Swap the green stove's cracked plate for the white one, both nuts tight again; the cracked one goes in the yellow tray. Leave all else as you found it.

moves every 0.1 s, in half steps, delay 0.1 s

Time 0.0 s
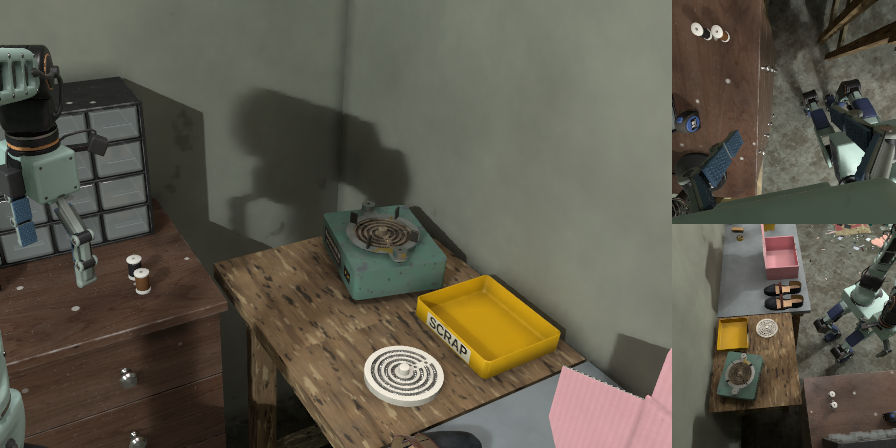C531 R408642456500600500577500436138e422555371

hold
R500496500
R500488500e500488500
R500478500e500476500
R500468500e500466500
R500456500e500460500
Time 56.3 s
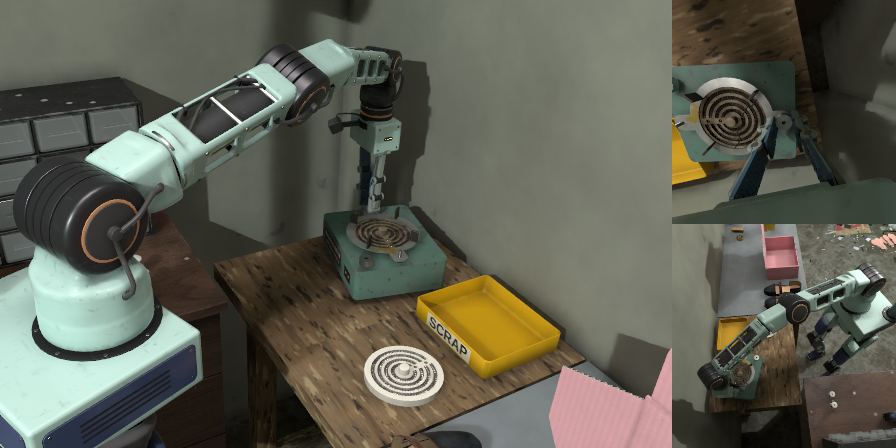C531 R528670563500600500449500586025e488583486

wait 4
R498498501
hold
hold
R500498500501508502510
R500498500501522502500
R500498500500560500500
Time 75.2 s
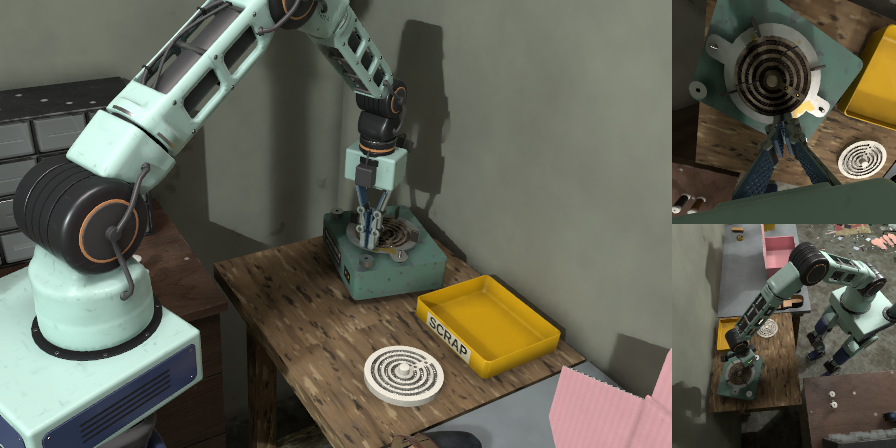C531 R526670527500600500588500453003e484547471

hold
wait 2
R500484500
R500468500
R493456498502496499500
R480454493503492500500
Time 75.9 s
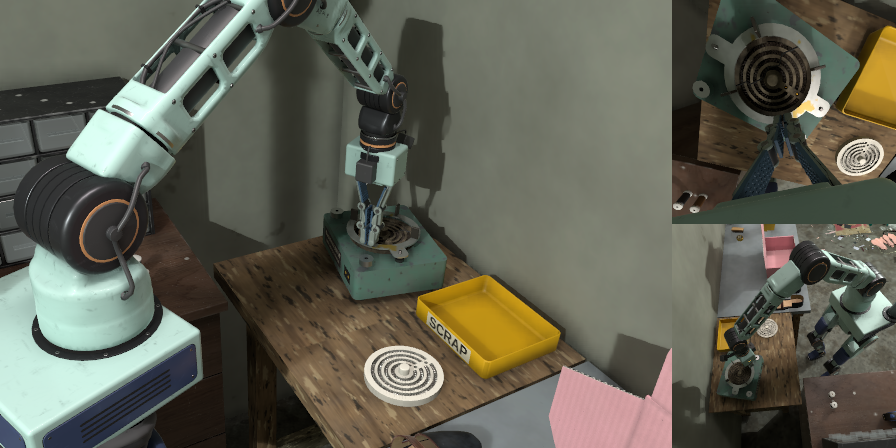C531 R526667527500600500588500453003e483545471

R452462483500484500500
R428474474500476500500
R406486468500468500500
R397496462500464500500
R402514466498464501500
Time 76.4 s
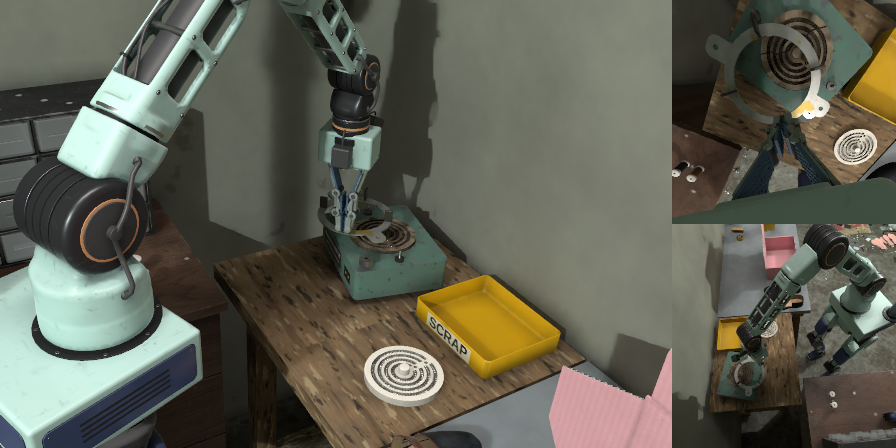C531 R511659521500600501595500470003e475533464

R416532471498468501500
R436552478498470501500
R457564482501472502500
R474564489501478502500
R490552497500484500500
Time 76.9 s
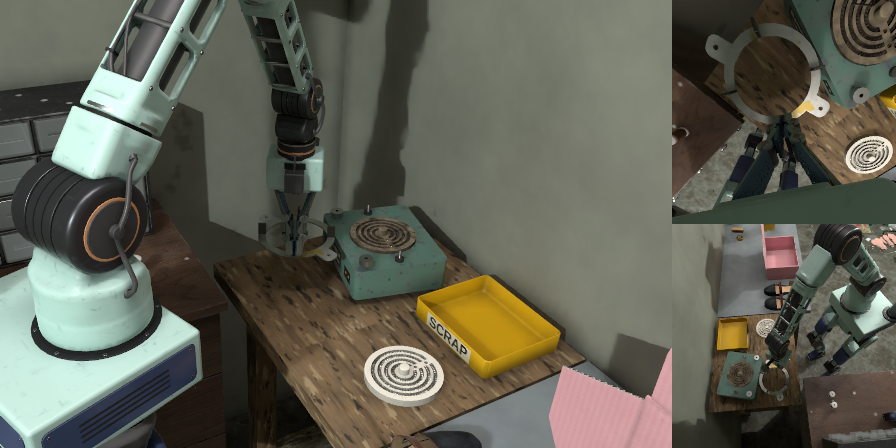C531 R490672514500600500600500503003e471532466

R497536500500490500500
R500522500
R499510498
hold
hold
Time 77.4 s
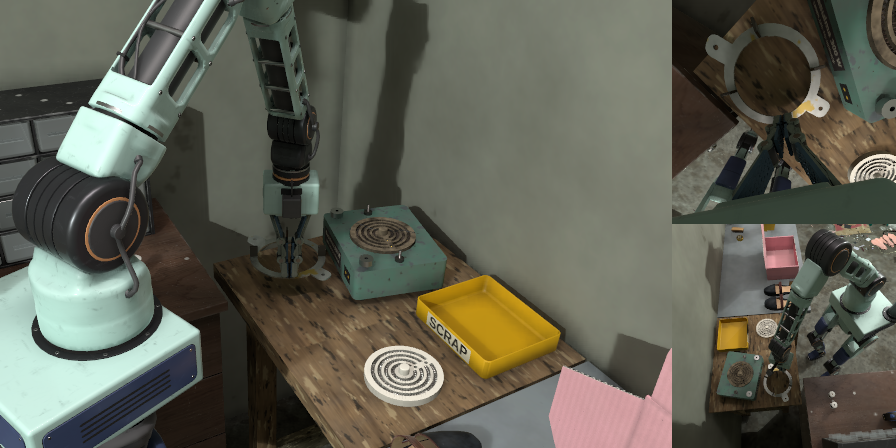C531 R489679514500600499600500509003e472535469

hold
hold
R500512500
R500526500
R500538500
R500542500
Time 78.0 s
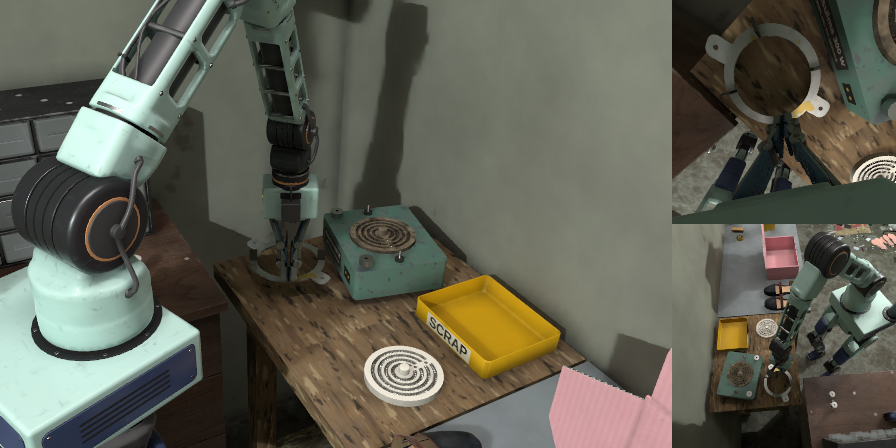C531 R489682514500600499600500509003e473537470

R500534500
R500524500
R501514502
R500510500
hold
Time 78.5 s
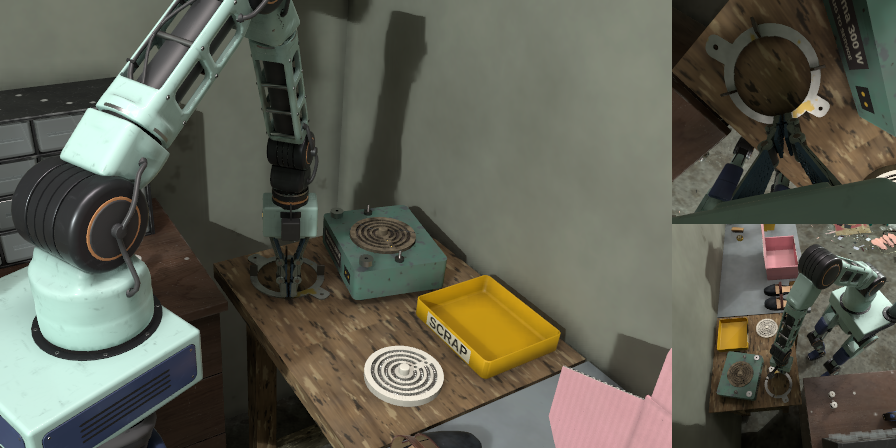C531 R489691514500600500600500509003e475543475

hold
hold
R500502500500500500512
hold
hold
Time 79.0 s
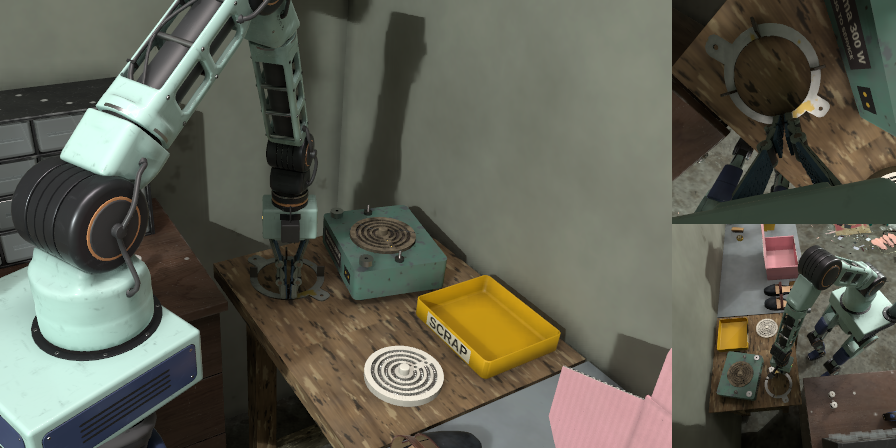C531 R489691513500600500600500509015e475543475

hold
hold
hold
R500484500
R501466502
R505446504500498500503
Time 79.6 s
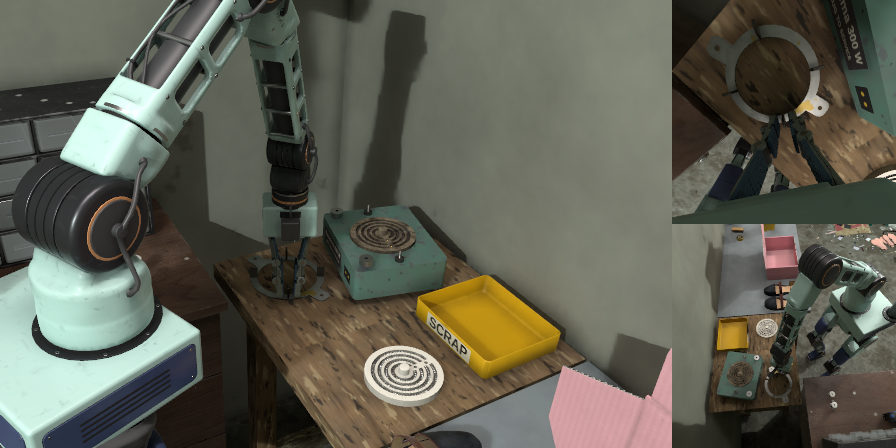C531 R489689514500600500600500509018e475542475

R514430509500498500506
R537428522
R560434537498500501504
R580450550
R593460558500502500504
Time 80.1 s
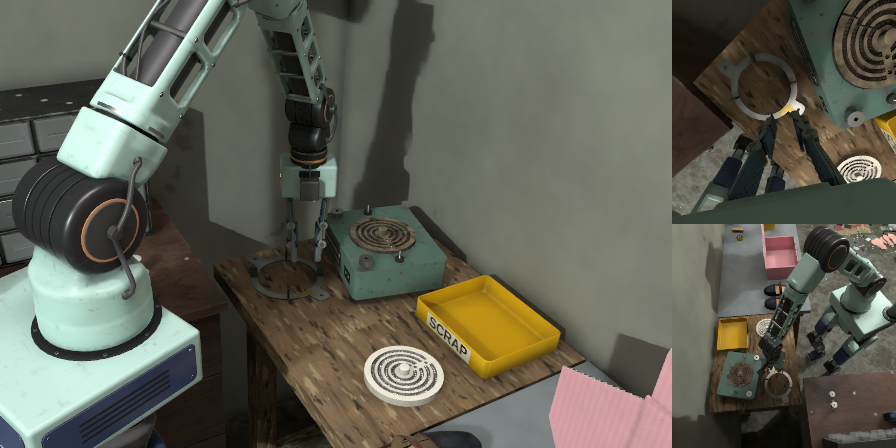C531 R499671520500600500600500510028e475535467

R598468561
R594474559501500502504
R588478554
R579484549502500499503
R562490539
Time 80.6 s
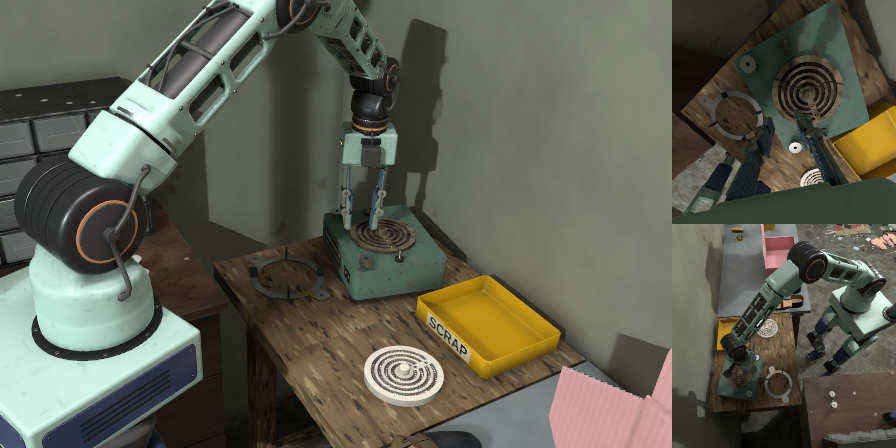C531 R524663535499600499600501509039e485547470

R550494530
R533502520
R518508511
R508506507
hold
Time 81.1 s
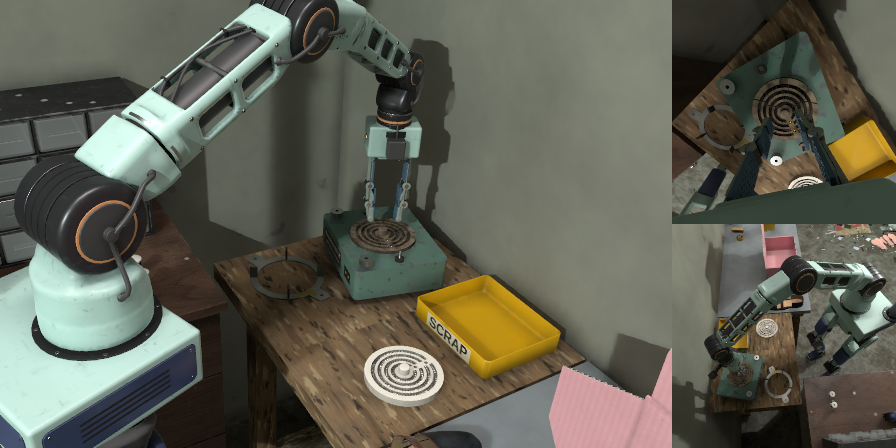C531 R534663541499600500600501509040e490557474

hold
hold
hold
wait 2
R502512499500500500497
R502522499
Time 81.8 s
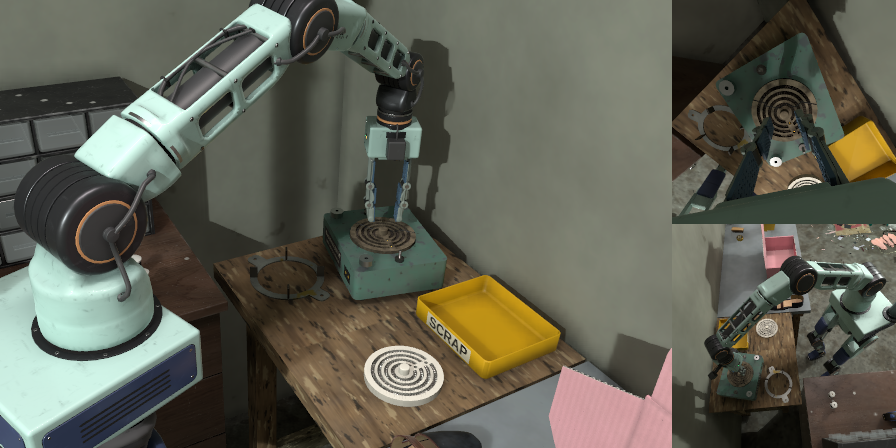C531 R534664541500600500600500509040e490558474

R503530500500500500494
R501530502500500500495
R500526500
R500516500
R500506500
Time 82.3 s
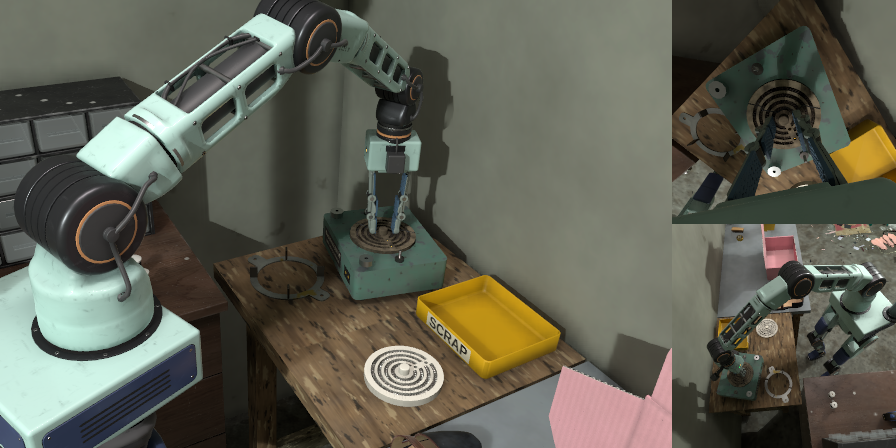C531 R534671541500600500600500509032e491561476

hold
hold
R500500500500500500468
hold
hold
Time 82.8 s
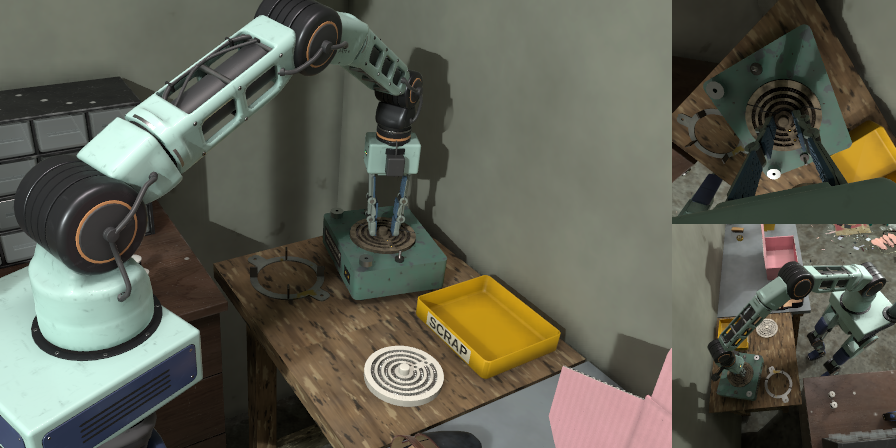C531 R534671541500600500600500509028e491562476

hold
hold
hold
hold
hold
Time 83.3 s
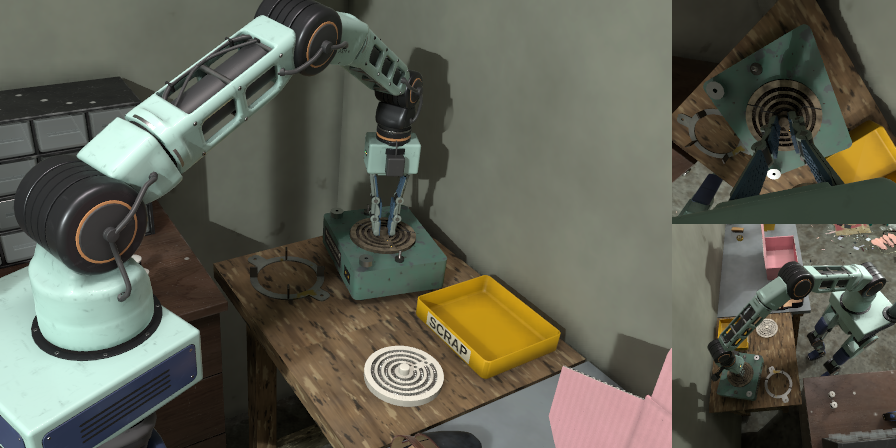C531 R534671541500600500600500509017e491562476

R500484500
R502468499500498500500
R510450490502494499500
R520446477502490499500
R541458454500486500500
